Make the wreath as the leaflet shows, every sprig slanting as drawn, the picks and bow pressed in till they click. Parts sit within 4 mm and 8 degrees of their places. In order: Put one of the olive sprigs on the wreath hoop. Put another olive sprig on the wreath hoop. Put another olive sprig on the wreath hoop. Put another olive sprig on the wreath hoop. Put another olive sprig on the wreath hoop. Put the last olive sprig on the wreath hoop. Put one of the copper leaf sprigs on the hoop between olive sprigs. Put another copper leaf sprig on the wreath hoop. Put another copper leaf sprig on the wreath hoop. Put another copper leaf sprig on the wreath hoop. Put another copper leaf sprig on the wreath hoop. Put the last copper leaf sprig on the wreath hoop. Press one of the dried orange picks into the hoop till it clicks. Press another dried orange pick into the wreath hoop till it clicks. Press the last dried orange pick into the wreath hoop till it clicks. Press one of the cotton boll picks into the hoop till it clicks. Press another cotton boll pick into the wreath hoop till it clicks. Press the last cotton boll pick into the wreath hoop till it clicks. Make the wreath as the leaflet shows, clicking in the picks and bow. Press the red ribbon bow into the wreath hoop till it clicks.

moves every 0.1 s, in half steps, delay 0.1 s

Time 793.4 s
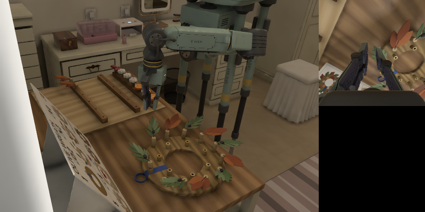C531 R495634475500600500588500452017e583583494

R405500580500598500500e418522458
R405500580502598499500
R405502580502598499500
R407502579500596500500
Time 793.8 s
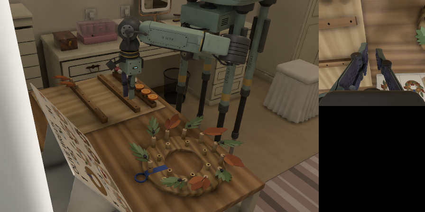C531 R475634492501600500534499406017e564587486

R406500582501598502500
R407500579503598501500
R405500580503600501500
R407500579500598500500
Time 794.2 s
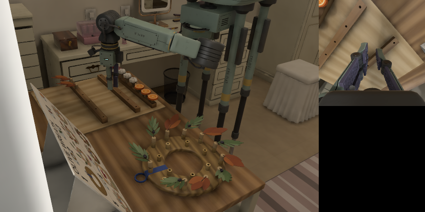C531 R455634510501600500463501407017e540590484

R405500580501598502500
R405500580501598502500
R406502582501598502500e390498536
R406502582499600503500e394484548
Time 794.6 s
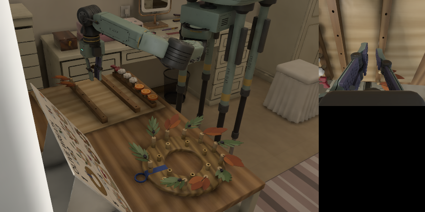C531 R436634527501600500411501455017e515592489

R407504579499598503500
R410512576501596502500
R432528556500578500500
R456536535501560502500
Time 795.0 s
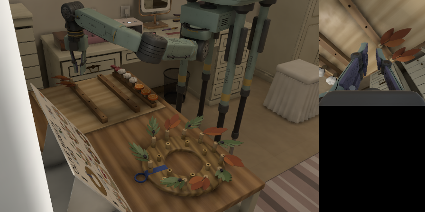C531 R418637542501600500402501520017e495593500

R480526515501532502500
R495510504501512502500
R500500500
hold
